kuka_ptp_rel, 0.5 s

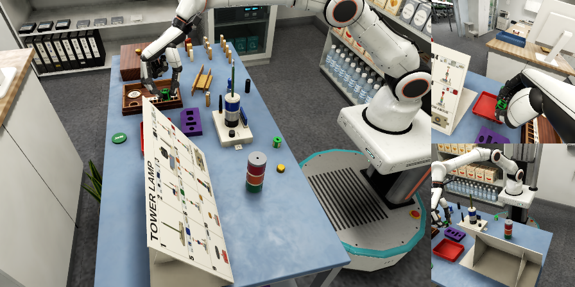R joints 21 45 50 12 67 -38, 842 -146 177, 1 34 -94, 100 -7 -2, 19, tips 21 45 176, 34 86 178, 8 87 178, -15 61 80, -31 59 72. Torso joints 355. Base. Camera 862 634 710, -16 -68 -71, -97 24 -2

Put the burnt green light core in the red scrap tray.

PTP_REL {A1 -2.80, A2 10.55, A3 -5.27, A4 1.50, A5 -8.88, A6 6.05}
GRIP(4.5)
